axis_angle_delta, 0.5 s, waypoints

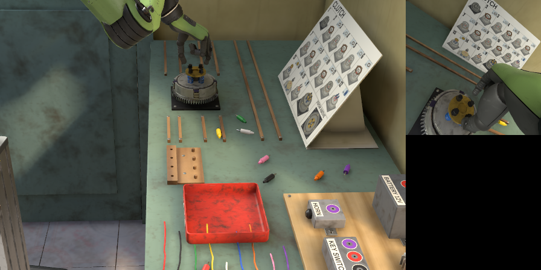R 391 -497 129, -1 -2 -100, 4 -100 2, 31, tips 15 16 125, 15 80 125, 6 44 74, -10 40 66. Base. Camera -1110 -671 814, 85 8 -53, 11 -99 3

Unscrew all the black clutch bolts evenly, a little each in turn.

position: -0.5 0.4 0.0; rotation: 0.06 -0.02 -1.00 3.4; gripper: 1.0; thumb: 0.0 1.2 0.0; index: 0.0 -1.6 0.0; middle: 0.0 0.0 0.0; ring: 0.0 0.0 0.0
